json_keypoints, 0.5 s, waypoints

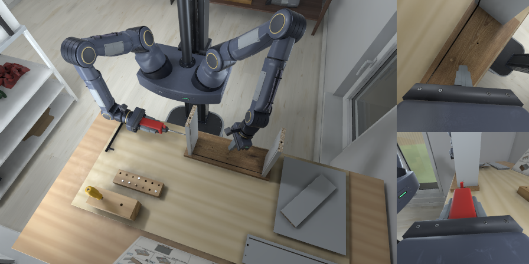R 385 -15 74, -1 98 -17, 100 1 2, 42. L 383 347 69, 16 -29 -94, -87 -49 0, 0. Base. Camera 861 362 988, -48 -17 -86, -31 95 -2
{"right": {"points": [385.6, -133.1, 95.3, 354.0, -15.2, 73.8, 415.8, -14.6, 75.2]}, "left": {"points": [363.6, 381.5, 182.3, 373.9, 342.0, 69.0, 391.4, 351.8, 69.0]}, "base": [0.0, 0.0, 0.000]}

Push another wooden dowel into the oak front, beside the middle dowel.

{"right": {"points": [385.7, -133.3, 95.6, 359.0, -15.4, 74.4, 410.9, -14.9, 75.6]}, "left": {"points": [363.3, 381.1, 166.9, 373.7, 341.6, 53.6, 391.3, 351.6, 53.6]}, "base": [0.0, 0.1, 0.000]}
